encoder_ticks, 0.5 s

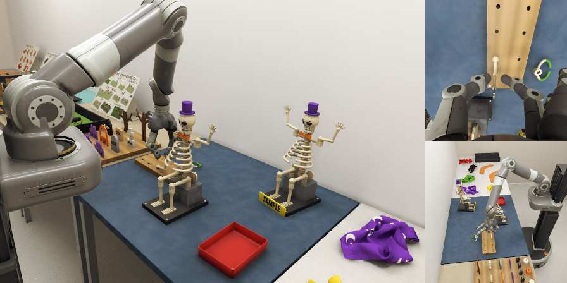R joints -6 55 41 99 -63 54 47, 513 335 106, 0 -1 -100, 98 18 0, 20, tips 0 -23 176, 30 124 157, 0 21 178, -30 125 157. Torso joints 834. Base. Camera -13 -755 636, 54 76 -37, 82 -56 5
1980,2673,2520,3172,1329,2664,2579,20,0,-23,176,30,124,157,0,21,178,-30,125,157,834,0,0,2048

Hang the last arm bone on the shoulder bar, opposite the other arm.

1967,2699,2499,3168,1317,2630,2604,20,0,-22,176,30,124,158,0,20,178,-30,125,157,834,0,0,2048
